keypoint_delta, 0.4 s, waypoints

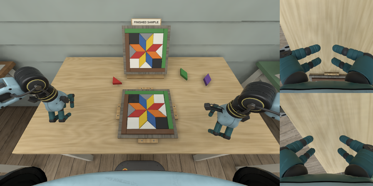R 322 491 176, 0 100 0, 34 0 94, 59, tips 19 -38 120, 19 38 120, -19 38 120, -19 -38 120. L -331 490 236, 0 100 0, -2 0 100, 24, tips 19 20 109, 19 -20 109, -19 -20 109, -19 20 109. Base. Head 0 55. Camera 568, 0 82 57, 100 0 0

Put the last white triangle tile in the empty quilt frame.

R506500499499501495503501504t500500500i500501501m500500500r500500500 L500500500500500500500500500t500499500i500500500m500501500r500500500 B500500500
